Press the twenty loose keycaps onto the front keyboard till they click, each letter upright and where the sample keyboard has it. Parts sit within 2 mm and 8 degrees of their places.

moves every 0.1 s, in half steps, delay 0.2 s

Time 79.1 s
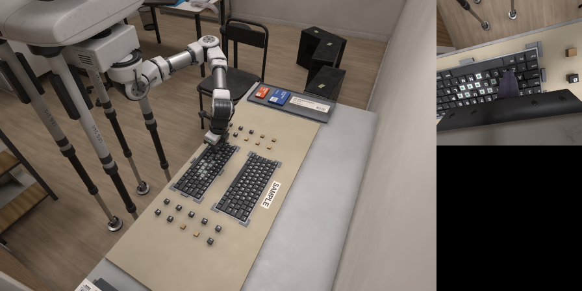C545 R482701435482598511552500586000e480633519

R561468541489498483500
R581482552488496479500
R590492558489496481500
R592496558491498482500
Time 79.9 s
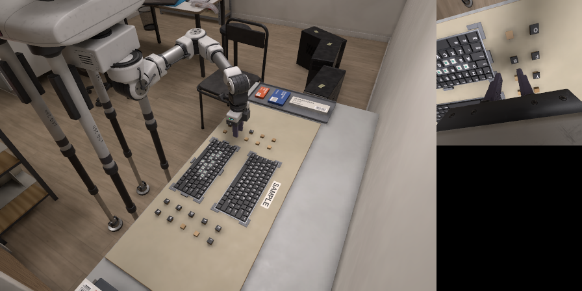C545 R510694453500600500549500587032e466630534

R543502529
R526502517
R512502507
R504500502
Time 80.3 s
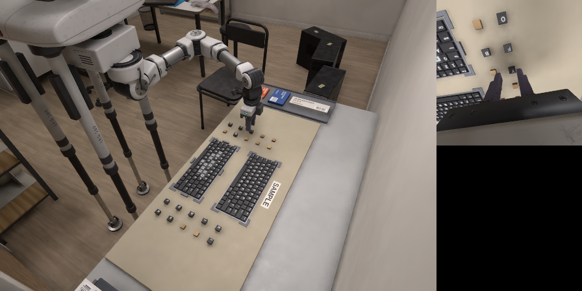C545 R521695461499600500548501588032e466632534

hold
R500500500
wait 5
R498516501
R498530501499498498500
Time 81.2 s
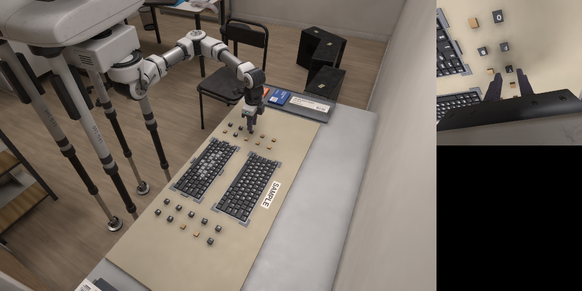C545 R522695461500600500548500588032e466632534

R500534500
R500528500
R500518500
hold
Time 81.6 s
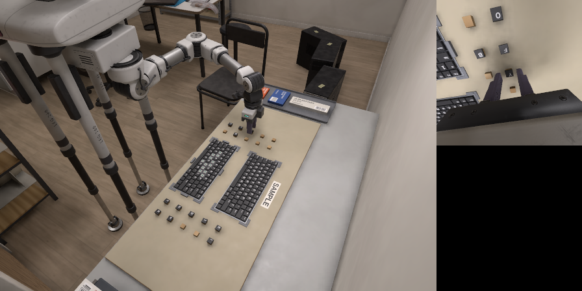C545 R522700461500600499547500588032e466634534

hold
R500500500500500500483
hold
hold
hold
